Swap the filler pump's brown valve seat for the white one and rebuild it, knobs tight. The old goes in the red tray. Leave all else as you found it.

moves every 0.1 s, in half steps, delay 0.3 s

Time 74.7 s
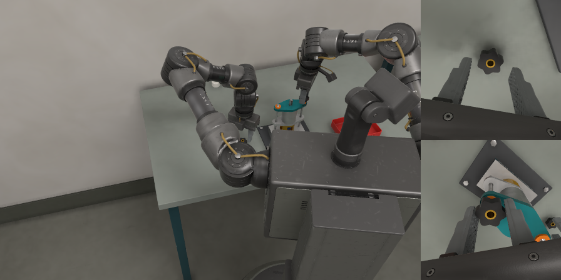C548 R575744519500600500477500403034e620656476 L519782506500600500588500452048e466684494

R502498501500376500500e498500499
R502498501500378500500e502502501
R502498501500380500500e500500500
R501498503500378500500e499500502
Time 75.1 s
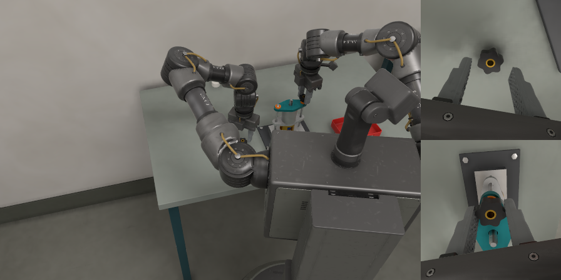C548 R575744519500600500557500418034e619654474 L519782506500600500588500452048e466684494

R501498503500378500500e498498499
R501498503500376500500e496498498
R501498503500380500500e498500499
R501498503500380500500e500502500
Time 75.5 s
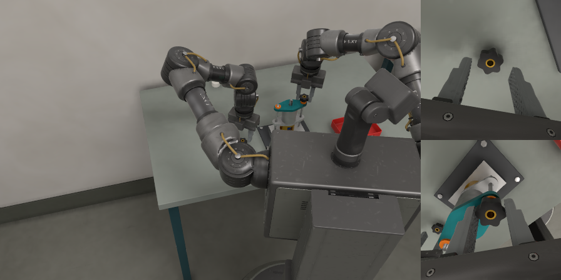C548 R575744519500600500599500488034e619654474 L519782506500600500588500452048e466684494

R501498503502378501500e498498499
R499498502502378501500e496496498
R499498502502378501500e498498499
R499498502500380500500e502502501
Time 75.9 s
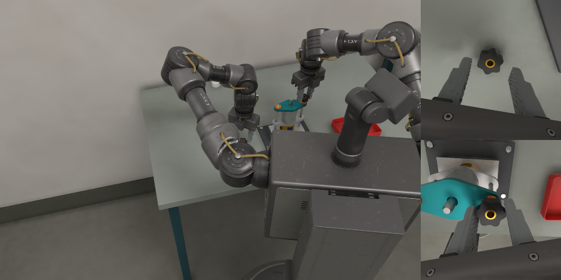C548 R575744519500600499575500566034e619654474 L519782506500600500588500452048e466685494

R499498502500376500500e502502501
R497498501502378501500e500498500
R497498501502378501500e498498499
R497498501500378500500e501498498
